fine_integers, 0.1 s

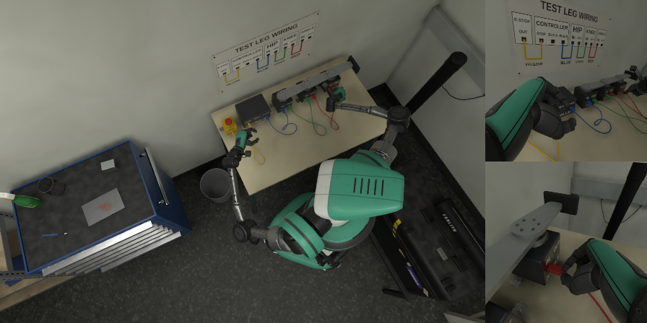R 486 -548 49, 51 -22 -83, -26 -96 9, 0, tips 12 42 122, 16 59 124, 7 45 63, -10 43 56, -22 42 51. L 531 3 205, -16 -75 -64, -84 44 -31, 13, tips 15 -27 124, 15 -67 125, 6 -43 74, -10 -40 66, -22 -39 60. Base. Camera 61 390 1620, 28 -16 -95, -66 -75 -6
48555,-54806,4872,28415,-3409,8380,0,1169,4160,12212,1586,5855,12425,657,4479,6277,-969,4321,5571,-2190,4197,5094,53075,308,20490,11115,-21704,8895,1270,1513,-2735,12381,1500,-6661,12547,646,-4349,7376,-1001,-4003,6591,-2158,-3888,5979,0,0,0

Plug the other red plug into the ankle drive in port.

48445,-54780,5044,28440,-3254,8551,0,1570,4560,12112,1686,5155,12225,657,4479,6477,-1069,4221,5771,-2147,4162,5111,53389,236,20309,11125,-21681,8863,1265,1461,-2732,12382,1483,-6626,12538,640,-4361,7398,-1004,-4006,6605,-2138,-3889,5981,36,-10,16
